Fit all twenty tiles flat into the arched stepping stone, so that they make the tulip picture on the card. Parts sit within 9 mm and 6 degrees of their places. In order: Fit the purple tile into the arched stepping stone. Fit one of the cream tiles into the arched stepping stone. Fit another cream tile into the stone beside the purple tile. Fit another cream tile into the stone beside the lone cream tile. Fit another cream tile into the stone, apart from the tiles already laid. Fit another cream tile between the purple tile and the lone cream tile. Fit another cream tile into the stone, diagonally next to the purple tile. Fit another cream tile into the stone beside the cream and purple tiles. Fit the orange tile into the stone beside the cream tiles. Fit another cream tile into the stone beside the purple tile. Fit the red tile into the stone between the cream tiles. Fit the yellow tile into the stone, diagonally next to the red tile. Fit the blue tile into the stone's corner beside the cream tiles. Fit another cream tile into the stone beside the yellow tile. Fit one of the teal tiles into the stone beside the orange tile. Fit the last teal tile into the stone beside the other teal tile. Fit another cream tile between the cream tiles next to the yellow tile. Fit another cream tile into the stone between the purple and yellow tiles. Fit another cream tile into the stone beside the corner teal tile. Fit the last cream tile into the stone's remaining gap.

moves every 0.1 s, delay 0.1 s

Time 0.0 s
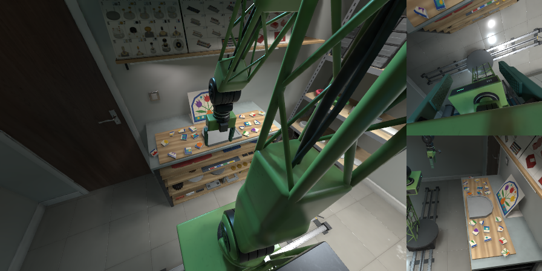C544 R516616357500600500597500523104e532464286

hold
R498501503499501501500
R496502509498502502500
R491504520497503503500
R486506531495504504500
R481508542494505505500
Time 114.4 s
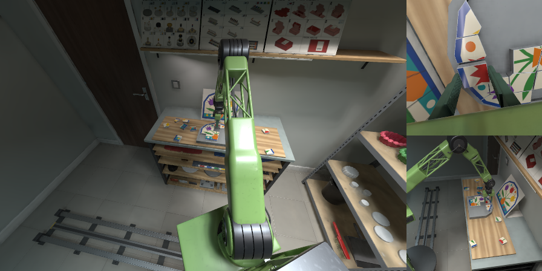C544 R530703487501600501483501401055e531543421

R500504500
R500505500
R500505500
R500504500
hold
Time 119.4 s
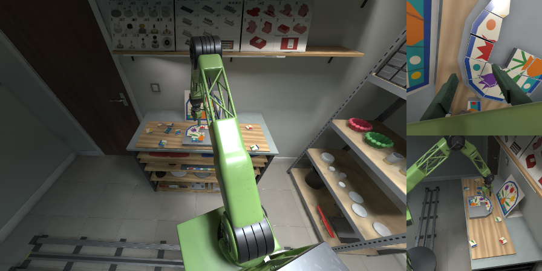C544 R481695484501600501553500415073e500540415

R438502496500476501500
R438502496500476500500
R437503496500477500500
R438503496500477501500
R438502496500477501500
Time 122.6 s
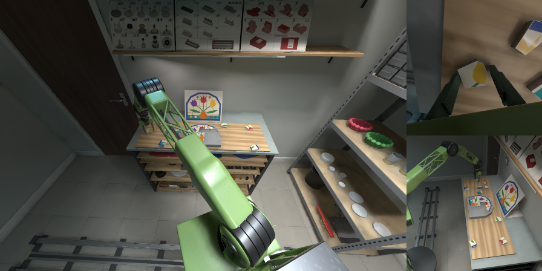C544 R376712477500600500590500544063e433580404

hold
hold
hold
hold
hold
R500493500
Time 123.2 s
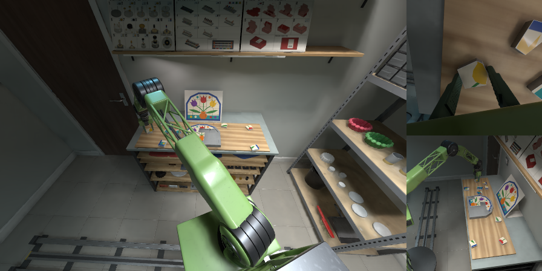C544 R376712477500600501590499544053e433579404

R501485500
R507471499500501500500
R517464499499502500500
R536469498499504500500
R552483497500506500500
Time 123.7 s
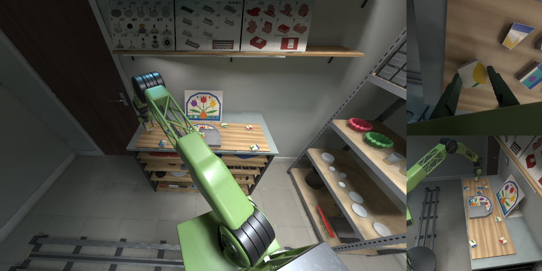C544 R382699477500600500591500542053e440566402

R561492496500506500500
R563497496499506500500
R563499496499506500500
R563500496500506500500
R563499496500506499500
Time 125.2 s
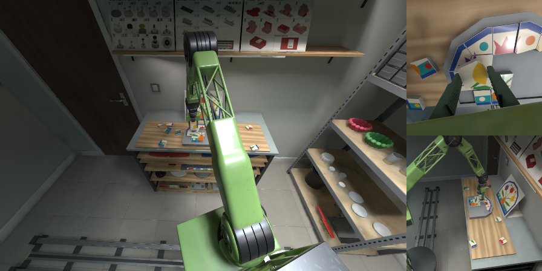C544 R481696471500600501600500509053e497535411

R557501496500506500500
R545506497499505500500
R532509498499504499500
R517509499500503499500
R507507500
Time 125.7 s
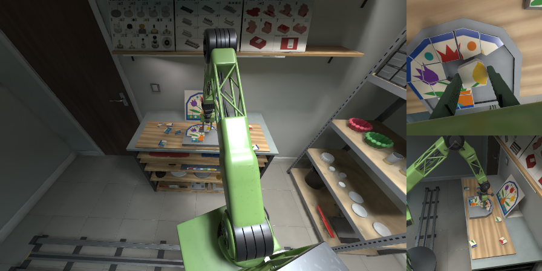C544 R509699469500600500600500499053e516534414

hold
hold
hold
hold
hold
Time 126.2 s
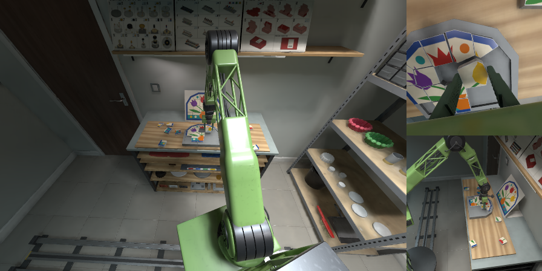C544 R510701469500600500600500498053e516535414

R499501500
R499502500
R499503501
R500504501
R500505500
R500505500
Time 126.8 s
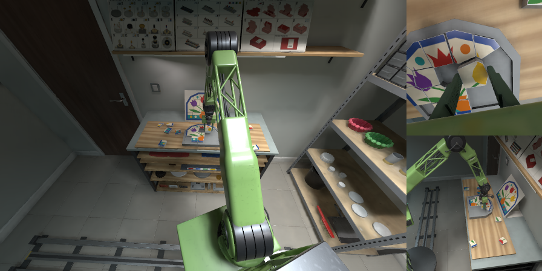C544 R509702469500600500600500498053e516536415

R500505500
R500505500
R500505499
R500505499
R499504501
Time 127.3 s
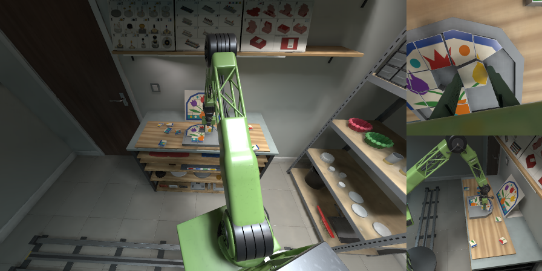C544 R509705469500600500600500498053e516539417

R499503503
R499501502
hold
hold
R500501500500500500510
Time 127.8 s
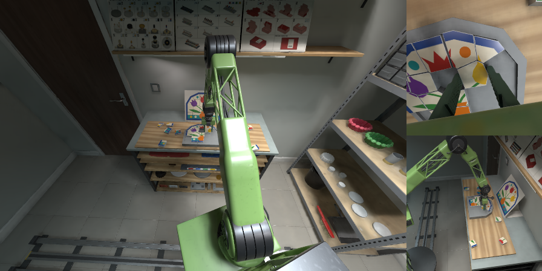C544 R509706470500600500600500498053e516540418

R500501500500500500507
hold
R500499500
hold
hold
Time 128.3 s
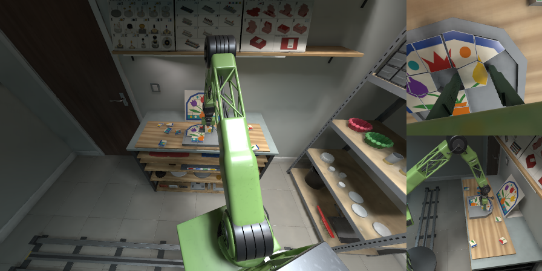C544 R509706470500600500600500498060e516540418

hold
R499494500
R496487499
R486480495
R474478491500501500511
R459484487500502500500
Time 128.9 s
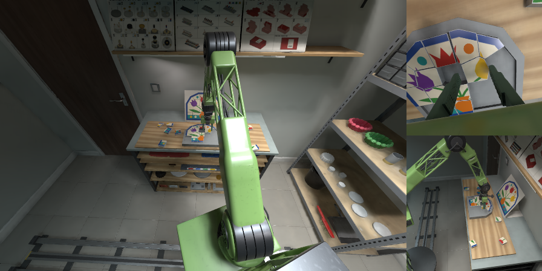C544 R506701469500600500600500498060e514536414

R448494484500502500500
R443500483500502500500
R443500482500503500500
R444500481500503501500
R444501482500503501500
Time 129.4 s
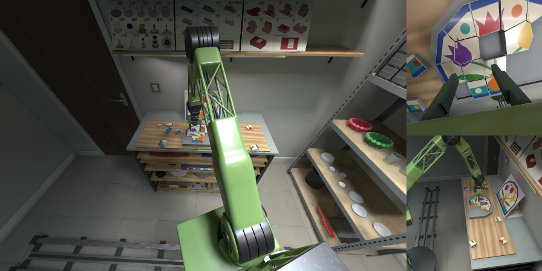C544 R476697459501600501600499493071e490532406

R444500483499503500500
R443499482499502500500
R443500482500502501500
R444501482500503501500
R444501482500503500500
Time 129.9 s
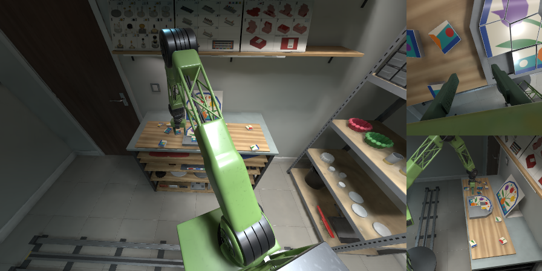C544 R445697449500600500599500488071e469533398

R444501482500502500500
R446505483500502500500
R452510485500503501500
R467518490
R484523495500502500500
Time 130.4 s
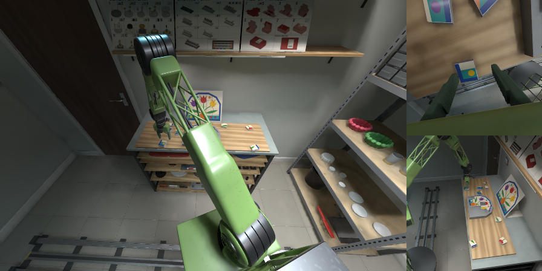C544 R419699441500600500599500483071e453537391

R495519498
R498510499
R500503499
hold
hold
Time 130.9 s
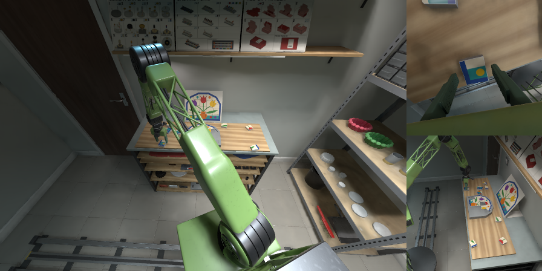C544 R414707439501600500598499481071e448543393

hold
hold
hold
R500503501500501501500
R500506501500501501490
R500508501500501500500
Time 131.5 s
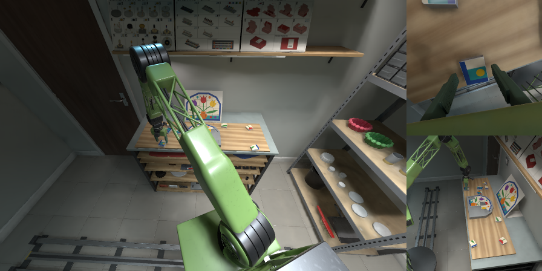C544 R414708440500600500598500480071e448544394

R500507500
R500505500
R500504500
hold
hold
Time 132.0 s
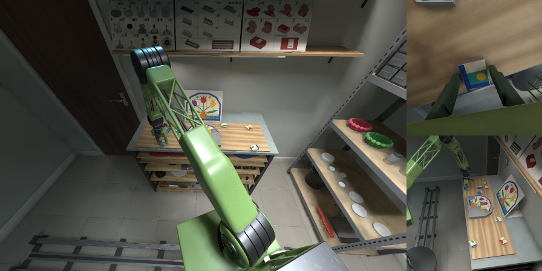C544 R414711440500600500598500480061e447546395

R500500500500500500480
hold
hold
hold
hold
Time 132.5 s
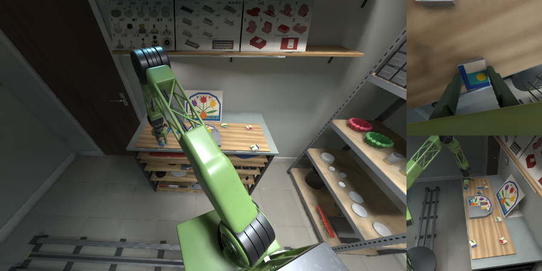C544 R414711440500600500598500480053e447546395

hold
R500494500
R501487500
R504475500500499500500
R511467501500498500500
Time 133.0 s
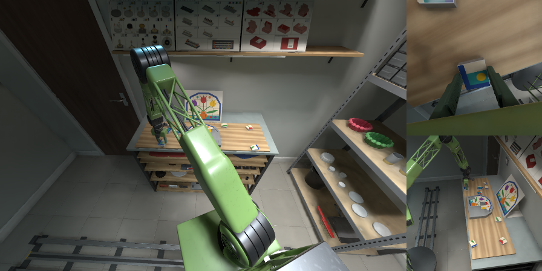C544 R415707440500600500598500480053e449542393

R526469503500497500500
R541478505500496500500
R550489507499495500500
R553496507500495500500
R553500507500495499500
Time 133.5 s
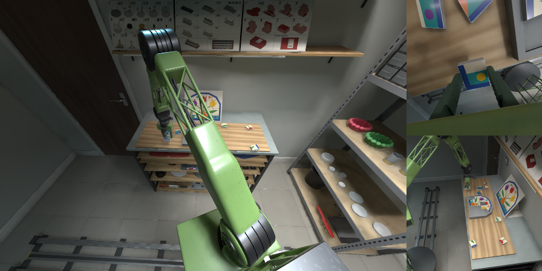C544 R431695442499600500599501486053e462532393

R553500507500495499500
R552500507500495500500
R549502506500495500500
R538506505500496499500
R526509503500497499500
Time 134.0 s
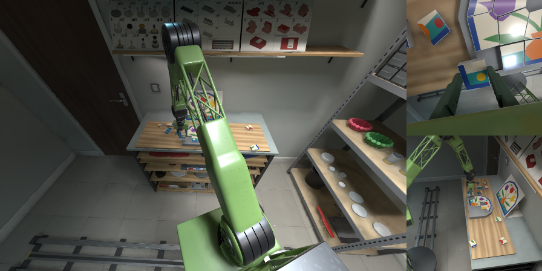C544 R461696446499600500600501497053e482529400

R514509502
R505506501500499500500
R500503500
hold
hold
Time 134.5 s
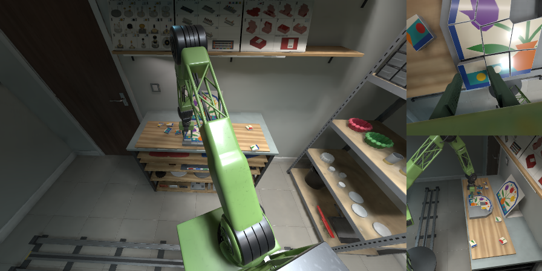C544 R467700446500600500600500500053e484530403

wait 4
R500499499500501500500
R500498498
R500499498500501500500
R500501499
R500503500
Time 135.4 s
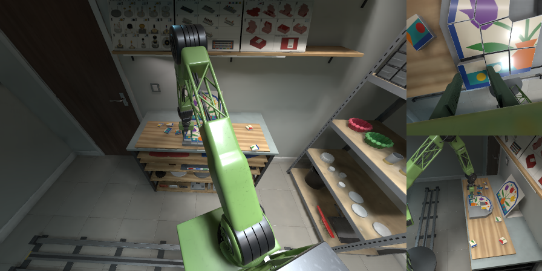C544 R467699446500600500600500498053e484530402

R500503500
R500504500
R500504500
R500504500
R500504500
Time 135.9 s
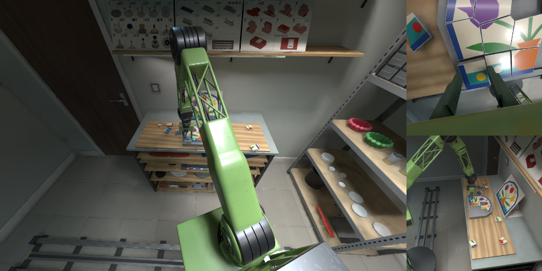C544 R467701446500600500600500498053e484531403

R500505500
R500505500
R500503500
hold
R500501500
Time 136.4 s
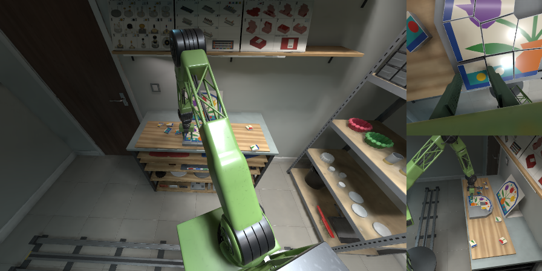C544 R467704446500600500600500498053e483533404

hold
hold
hold
R500500500500500500510
R500499500500500500504
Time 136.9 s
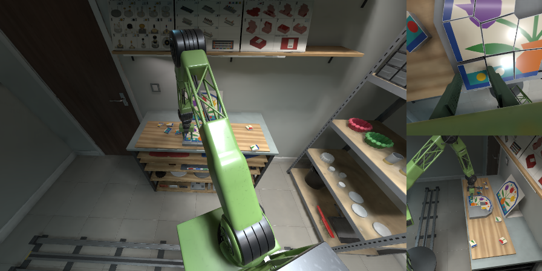C544 R467704446500600500600500498053e483533405

hold
hold
hold
hold
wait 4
R499495502
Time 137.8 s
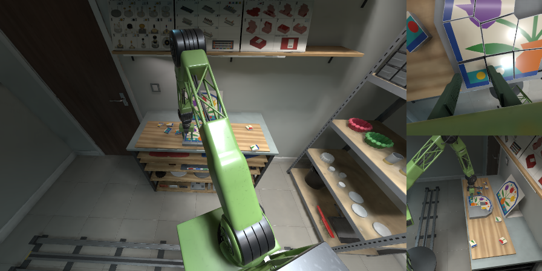C544 R467704446500600500600500498057e483533405

R495491505
R486490514500495500500
R477491525500488500497
R470495534500479500500
R466498538500472500500
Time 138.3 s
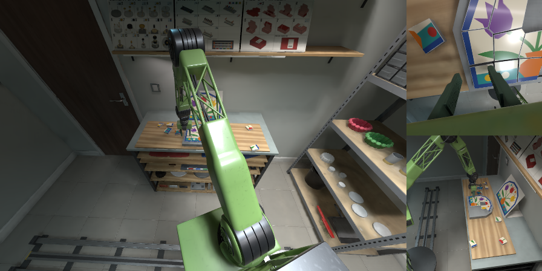C544 R459699454500600500599500511054e479535404

R464500540500469500500
R463500540500469500500
R463500540500468500500
R464501540501468500500
R464501540501468501500
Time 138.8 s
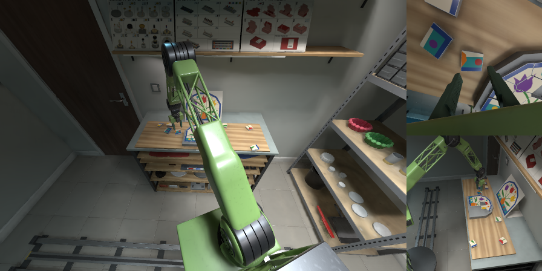C544 R441699474501600499580500560054e472545409

R464501539500469501500
R465505539500469500500
R469510535501470500500
R478516525501474501500
R488519514501480501500
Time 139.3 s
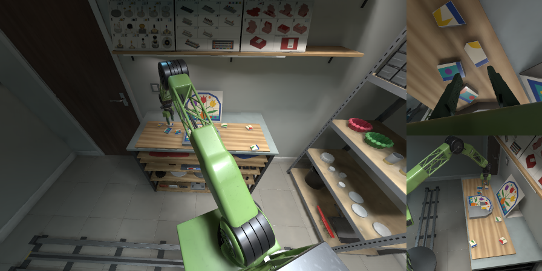C544 R422701494501600499533501595054e463564415

R495516506501487500500
R498509501501493500500
R499504500
R500501500
hold
